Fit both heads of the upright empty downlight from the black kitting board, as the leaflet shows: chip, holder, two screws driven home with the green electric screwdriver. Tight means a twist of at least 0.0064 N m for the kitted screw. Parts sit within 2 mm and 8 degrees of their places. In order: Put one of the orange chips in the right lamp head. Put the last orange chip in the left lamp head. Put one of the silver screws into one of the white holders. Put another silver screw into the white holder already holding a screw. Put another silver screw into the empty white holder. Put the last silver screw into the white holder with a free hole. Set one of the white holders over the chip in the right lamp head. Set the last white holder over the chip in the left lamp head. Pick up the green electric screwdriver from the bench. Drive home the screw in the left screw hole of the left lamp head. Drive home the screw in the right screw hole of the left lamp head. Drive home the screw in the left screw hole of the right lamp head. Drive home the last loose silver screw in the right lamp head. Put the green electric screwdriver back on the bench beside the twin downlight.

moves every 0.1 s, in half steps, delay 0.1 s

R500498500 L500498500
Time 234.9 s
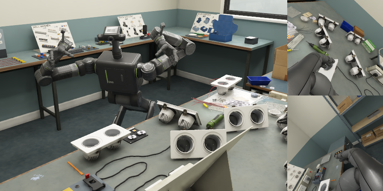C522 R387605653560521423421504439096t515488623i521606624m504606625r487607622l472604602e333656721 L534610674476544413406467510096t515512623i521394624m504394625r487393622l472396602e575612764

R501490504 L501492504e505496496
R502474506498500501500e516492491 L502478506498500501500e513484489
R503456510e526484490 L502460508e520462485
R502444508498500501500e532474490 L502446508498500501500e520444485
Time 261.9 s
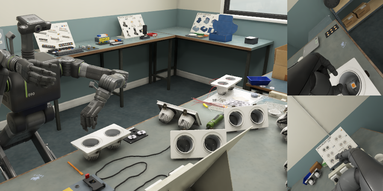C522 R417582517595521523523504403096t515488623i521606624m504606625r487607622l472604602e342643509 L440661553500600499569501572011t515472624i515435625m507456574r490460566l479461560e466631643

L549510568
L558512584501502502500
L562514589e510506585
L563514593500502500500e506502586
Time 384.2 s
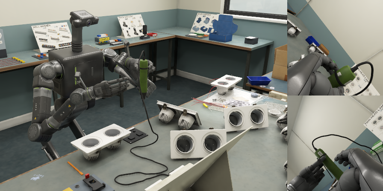C522 R470615584582485555548468419086t515496625i521597625m504597625r488598622l473595607e363687580 L497600583503502400400500497032t516478624i523431626m506431625r490457556l478458551e499658672

B501457500
B501464499
B501473500
B500482500
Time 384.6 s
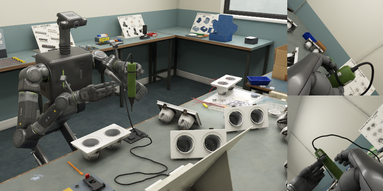C522 R460615572582485555548468418086t515496625i521597625m504597625r488598622l473595607e354687570 L487600571503502400400500497032t516478624i523431626m506431625r490457556l478458551e491658662

B500491500
hold
hold
Lt503476493
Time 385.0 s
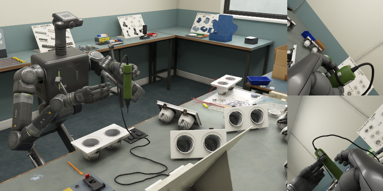C522 R457615569582485555548468419086t515496625i521597625m504597625r488598622l473595607e351687567 L484600567503501400400500497032t516478624i523431626m506431625r490457556l478458551e487658659

hold
hold
hold
hold
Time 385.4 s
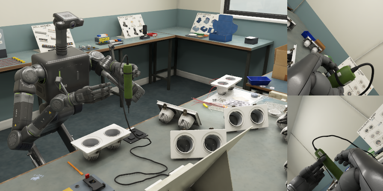C522 R457615569582485555548468418086t515496625i521597625m504597625r488598622l473595607e351687567 L484600567502502400400500498032t515478624i523431626m506431625r490457556l478458551e487658658

hold
hold
R503498501
R516498491
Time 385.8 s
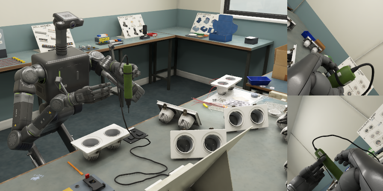C522 R457615569582485555548468418086t515496625i521597625m504597625r488598622l473595607e351687567 L484600567502502400400500498032t515478624i523431626m506431625r490457556l478458551e487658658

R535496478501500502500
R556496463
R570496455503500503500
R575496464
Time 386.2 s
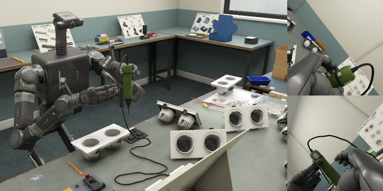C522 R467615562582486555549469418086t515496625i521597625m504597625r488598622l473595607e357683562 L484600567503502400400500497032t515478624i523431626m506431625r490457556l478458551e487658658

R574492481
R566490508501500502500
R559488527
R554488539
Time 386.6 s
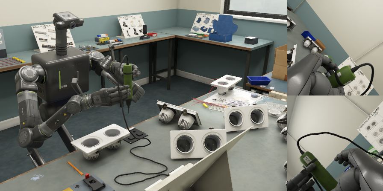C522 R479614560582486555550471418086t515496625i521597625m504597625r488598622l472595607e367680561 L484601567503502400400500497032t515478624i523431626m506430625r490457556l478458551e487658658

R555488541
R554488539
R550488539
R540490533
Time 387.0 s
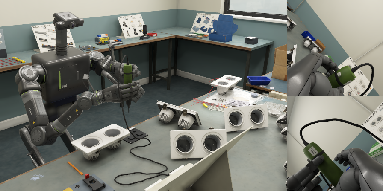C522 R491612568582486555550471418086t515496625i521597625m504597625r488598622l472595607e382680569 L484600567503502400400500497032t515478624i523431626m506430625r490457556l478458551e487658658

R532492528
R519494519
R512494513
R505496509 Lt505476493
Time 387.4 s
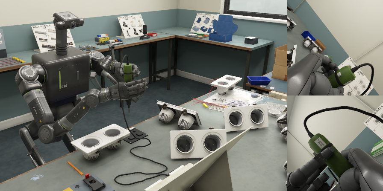C522 R496611572583486555549471418086t515496625i521597625m504597625r488598622l472595607e387680573 L484600568503502400400500497032t514478624i523431626m506430625r490457556l478458551e487657658

Rt500500499
hold
hold
hold
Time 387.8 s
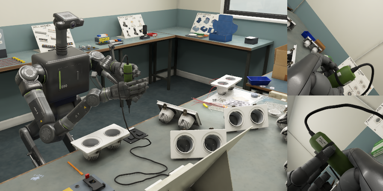C522 R497611573583486555549471418085t515497624i521597625m504597625r488598622l472595607e388680574 L484600567502502400400500498032t515478624i523431626m506430625r490457556l478458551e487657659

Rt501500500
hold
Rt500500501
Rt500499501i499501500m500494499r500499500
Rt500497500i497504500m500473492r500482498l500494502
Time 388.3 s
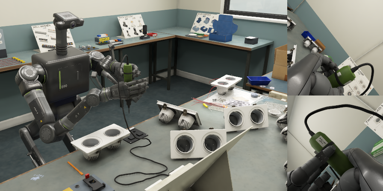C522 R497611573583486555549471418086t515496624i521597625m504597625r488597622l472596607e388680574 L484600567503502400400500497032t515478624i523431626m506430625r490457556l478458551e487657658

Rt501494499i496507499m501453471r501453482l503468501
Rt501493498i496507498m502457455r502447457l507446480
Rm502476463r502464452l506453455
Ri498502499l503479453
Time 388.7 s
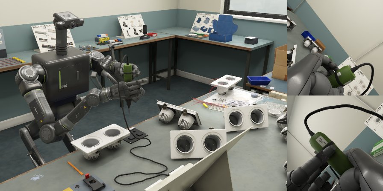C522 R497611573583486555549471418071t515490623i516605624m505547588r489544591l478548599e388680574 L484600567502502400400500498032t515478624i523431626m506430625r490457556l478458551e487657658

Rr501499488l500498475
Rt500499500m500499495r501500491l501501488
Rm500499494r501500490l501501487
Rm500499493r500500489l501501486
Rt500502500r500500488l501502484
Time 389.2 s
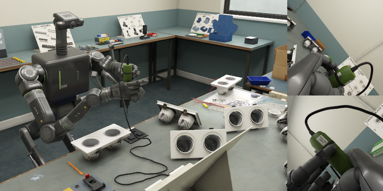C522 R497611573583487554549471418074t515486622i515606623m506544581r490540577l479538573e389680574 L484601567503502400400500497032t516478624i523431626m506431625r490457556l478458551e487657658

Rt500508503i500491502m500499491r500501487l500502484 L499496503t503482496i499509498m500508498
Rt500507502i500485502m500499493r500500489l500501486 Lt501494499i500503499m500503499
Ri500483501m500499494r500500490l501501487 Lt500501500i500499500m500499500
Ri500488500 Lt500501500i500498500m500498500
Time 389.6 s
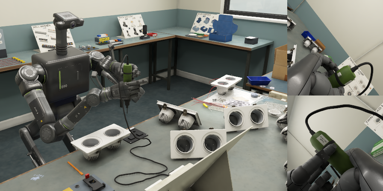C522 R497611573583487554549471418068t515488623i515597625m506544580r490540576l478538573e389680574 L484600567503502400400500497033t516479625i523431626m506431625r490457556l478458551e487657658

Ri500488500 Lt501501500i500498500m500498500
Ri500487500 L499500503t501501500i500497500m500497500
Ri500488500 Lt501504500i500494500m500494500r500501501l500501501
Ri500489500 Lt500509499i500489500m500489500r500500503l500500503
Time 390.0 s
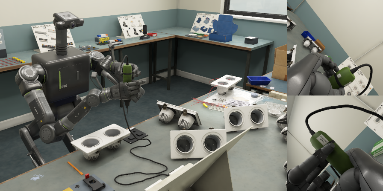C522 R497611573583486555549471418057t515491623i515580625m506544580r490540576l478538573e388680574 L484600567503501400400500497039t516482625i523428625m506429625r490457556l478458551e487657658

Rt500514502i501494499 Lt499509499r500502506l500501503
Rt500529503i502484496 Lt499504500m500494500r500501503l501502506
Rt501543500i503473490 Lr500503504
Rt501541497i503474489 Lr500502504l500500504
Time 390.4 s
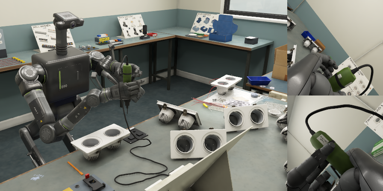C522 R497611573583485555549471418042t516499625i516568624m506544580r490540576l478538573e388680574 L484600567502501400400500498058t515491624i523418625m506418625r490459561l478460555e487658658

Ri502485494 Ll500500503
Rt501525497i500498500 Lr500500502l500500503
Rt501519498i499504503 L497500503r500499501l501501503
Rt501511500i499507504 L497500511r500499501
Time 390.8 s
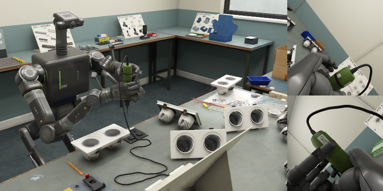C522 R497612573583485555549471418008t515521624i519544616m506545580r490541576l478538573e388680574 L484600567502501400400500498057t515490625i523418625m506418625r490461565l479461559e487657658

Rt501502502i499512505 L497500524
Rt500494502i498516506 L497500543
Rt500492501i498517505 L498500559
Rt499514498i498513504m501499497r500499492l501501486 L497498570e518508543
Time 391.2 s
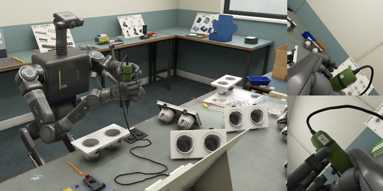C522 R496611573583485554549471418023t516512626i517556622m506545580r490541576l478538573e388680574 L484600571503502400400500497057t515490625i523418625m506418625r490460566l479461561e488658660

Rt498522497i498507502m501499496r501499491l500501485 L496498575502502499500l500500499
R494502506t498525497m501499495r501499490l500502484 L496506566509506495500
R488512510498502501500t497520497m500499494r501499489l500502482 L498514553514510491500
R475534521498504501500t497517498m500498493r500500488l500503481 L499526536521514487500l500500499
